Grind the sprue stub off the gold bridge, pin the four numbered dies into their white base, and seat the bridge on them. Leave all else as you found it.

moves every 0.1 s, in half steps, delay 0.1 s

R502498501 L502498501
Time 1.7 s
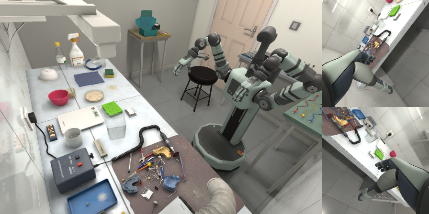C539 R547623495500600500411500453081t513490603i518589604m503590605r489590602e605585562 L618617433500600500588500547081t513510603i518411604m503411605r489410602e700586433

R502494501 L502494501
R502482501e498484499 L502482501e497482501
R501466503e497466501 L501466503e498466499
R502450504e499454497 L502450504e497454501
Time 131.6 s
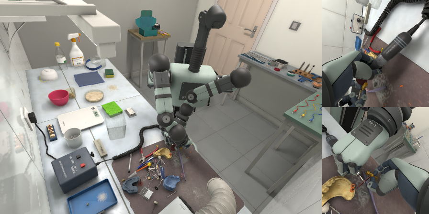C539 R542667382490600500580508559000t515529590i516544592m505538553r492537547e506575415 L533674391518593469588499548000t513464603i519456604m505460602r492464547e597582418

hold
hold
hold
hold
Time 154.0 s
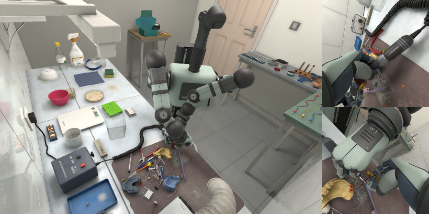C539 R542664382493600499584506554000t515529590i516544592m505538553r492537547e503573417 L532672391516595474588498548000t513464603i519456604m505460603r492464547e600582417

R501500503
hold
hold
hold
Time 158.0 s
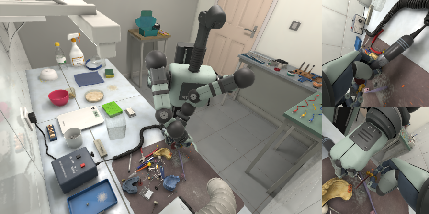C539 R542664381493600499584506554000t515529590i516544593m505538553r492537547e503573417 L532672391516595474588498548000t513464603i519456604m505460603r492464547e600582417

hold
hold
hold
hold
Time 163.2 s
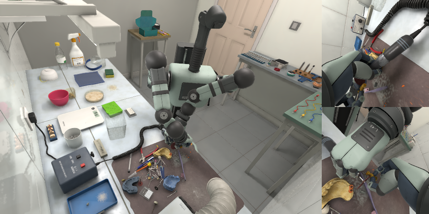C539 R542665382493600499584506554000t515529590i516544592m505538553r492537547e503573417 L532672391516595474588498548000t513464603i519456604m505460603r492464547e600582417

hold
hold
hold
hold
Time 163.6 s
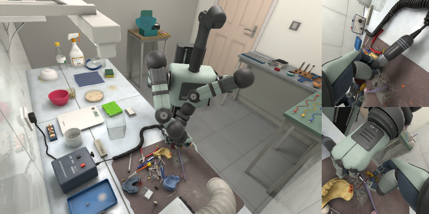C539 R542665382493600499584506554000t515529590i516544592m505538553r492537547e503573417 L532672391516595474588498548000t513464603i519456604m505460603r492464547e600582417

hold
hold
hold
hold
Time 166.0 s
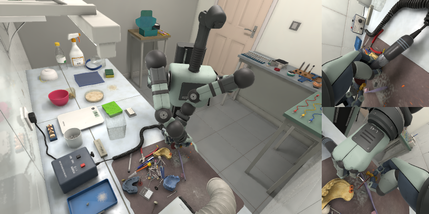C539 R542664382493600499584506554000t515529590i516544592m505538553r492537547e503573417 L532672391516595474588498548000t513464603i519456604m505460603r492464547e600582417

R501498503
hold
hold
hold
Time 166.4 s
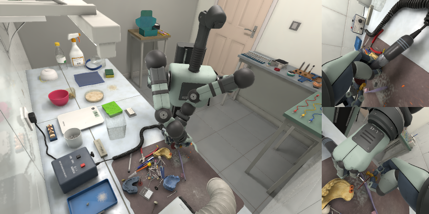C539 R542664382493600499584506554000t515529590i516544592m505538553r492537547e503573417 L532672391516595474588498548000t513464603i519456604m505460603r492464547e600582417

hold
hold
hold
hold
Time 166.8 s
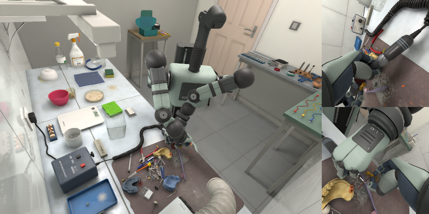C539 R542664382493600499584506554000t515529590i516544592m505538553r492537547e503573417 L532672391516595474588498548000t513464603i519456604m505460603r492464547e600582417

hold
hold
hold
hold
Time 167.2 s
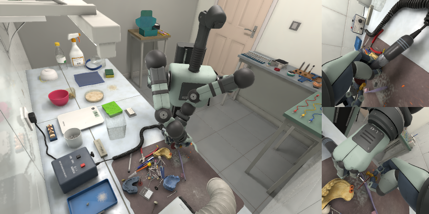C539 R542664382493600499584506554000t515529590i516544592m505538553r492537547e503573417 L532672391516595474588498548000t513464603i519456604m505460603r492464547e600582417

hold
hold
hold
hold
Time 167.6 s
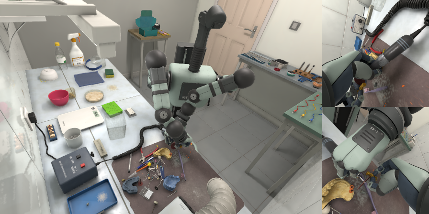C539 R542664382493600499584506554000t515529590i516544592m505538553r492537547e503573417 L532672391516595474588498548000t513464603i519456604m505460603r492464547e600582417

hold
hold
R499498502
hold
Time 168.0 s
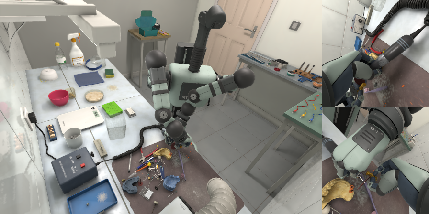C539 R542664382493600499584506554000t515529590i516544592m505538553r492537547e503573417 L532672391516595474588498548000t513464603i519456604m505460603r492464547e600582417

hold
hold
hold
hold
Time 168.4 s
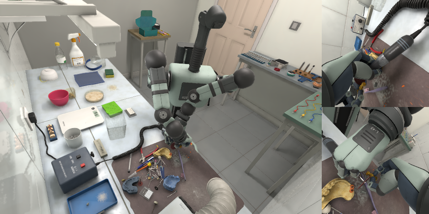C539 R541664382493600499584506554000t515529590i516544592m505538553r492537547e503573417 L532672391516595474588498548000t513464603i519456604m505460603r492464547e600582417

hold
Ri501495498
hold
hold
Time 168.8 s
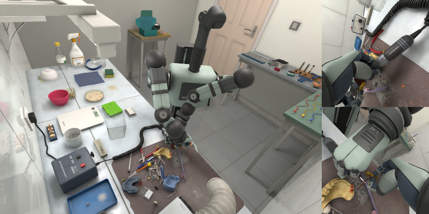C539 R541664382493600499584506554000t515529590i516544592m505538553r492537547e503573417 L532672391516595474588498548000t513464603i519456604m505460603r492464547e600582417

hold
hold
hold
hold
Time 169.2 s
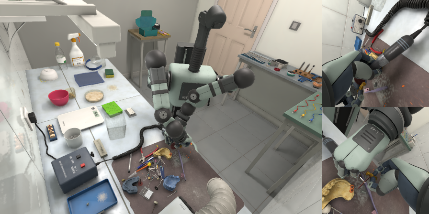C539 R541664382493600499584506554000t515529590i516544593m505538553r492537547e503573417 L532672391516595474588498548000t513464603i519456604m505460603r492464547e600582417

hold
hold
hold
hold
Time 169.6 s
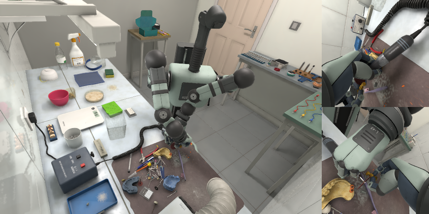C539 R541664382493600499584506554000t515529590i516544593m505538553r492537547e503573417 L532672391516595474588498548000t513464603i519456604m505460603r492464547e600582417

hold
hold
hold
hold
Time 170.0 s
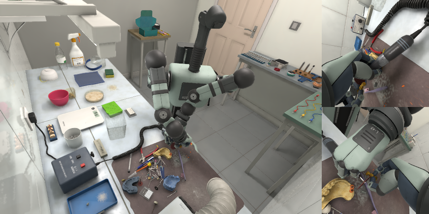C539 R541664382493600499584506554000t515529590i516544593m505538553r492537547e503573417 L532672391516595474588498548000t513464603i519456604m505460603r492464547e600582417

hold
hold
hold
hold
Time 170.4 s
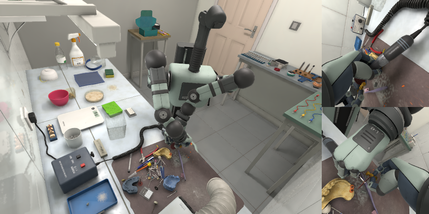C539 R541664382493600499584506554000t515529590i516544593m505538553r492537547e503573417 L532672391516595474588498548000t513464603i519456604m505460603r492464547e600582417

hold
hold
hold
hold
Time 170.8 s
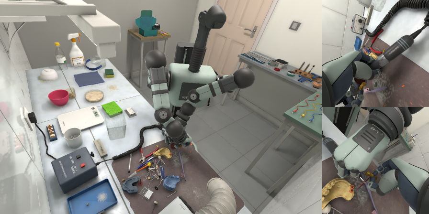C539 R541664382493600499584506554000t514529590i516544593m505538553r492537547e503573417 L532672391516595474588498548000t513464603i519456604m505460603r492464547e600582417

hold
hold
hold
hold
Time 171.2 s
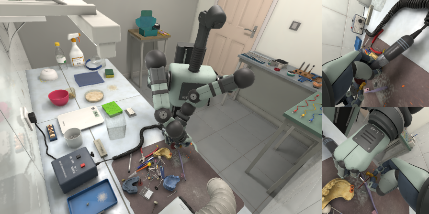C539 R541664382493600499584506554000t514529590i516544593m505538553r492537547e503573417 L532672391516595474588498548000t513464603i519456604m505460603r492464547e600582417

hold
hold
hold
hold
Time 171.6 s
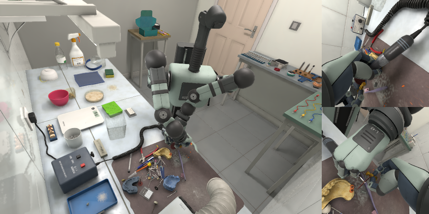C539 R541664382493600499584506554000t514529590i516544593m505538553r492537547e503573417 L532672391516595474588498548000t513464603i519456604m505460603r492464547e600582417

hold
hold
hold
hold
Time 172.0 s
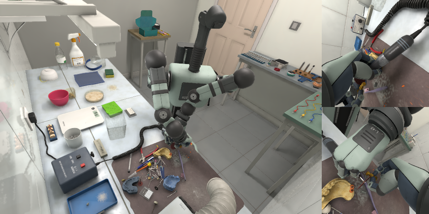C539 R541664382493600499584506554000t514529590i516544593m505538553r492537547e503573417 L532672391516595474588498548000t513464603i519456604m505460603r492464547e600582417

hold
hold
hold
hold
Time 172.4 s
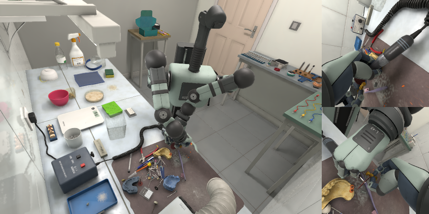C539 R541664382493600499584506554000t514529590i516544593m505538553r492537547e503573417 L532672391516595474588498548000t513464603i519456604m505460603r492464547e600582417

hold
hold
hold
hold
